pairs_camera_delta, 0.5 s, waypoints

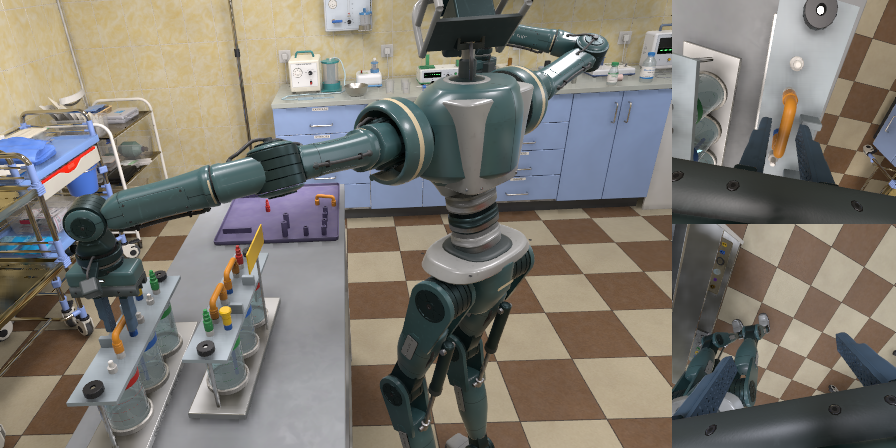R 440 -392 1552, 5 89 46, 78 -33 54, 110. L -378 175 872, 4 88 47, -100 3 3, 28. Base. Camera 731, -5 -89 -46

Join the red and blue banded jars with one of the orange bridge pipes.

R: position x=+0 y=+0 z=+0 | L: position x=-1 y=-18 z=-9
